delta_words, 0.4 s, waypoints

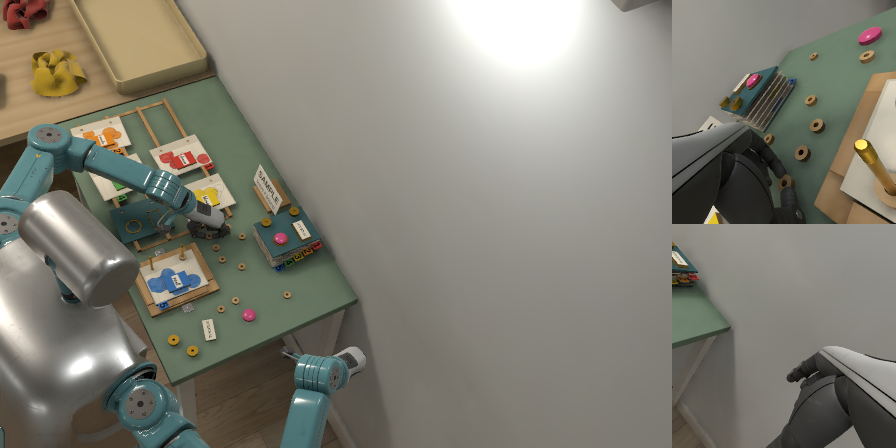R 197 1491 629, 0 100 0, 77 0 64, 72, tips 15 -12 123, 16 106 124, 6 44 74. L -123 1667 1068, 0 100 0, -100 0 -9, 5, tips 18 -32 106, 18 -60 108, 6 -43 69. Base. Camera 1665, 10 82 56, 99 -12 0

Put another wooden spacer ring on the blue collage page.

R right 0 close 1t500500500i500500500m500500500 L left 18 up 53 near 16 cw 12 close 1t500500499i500501499m500500501 B500500500
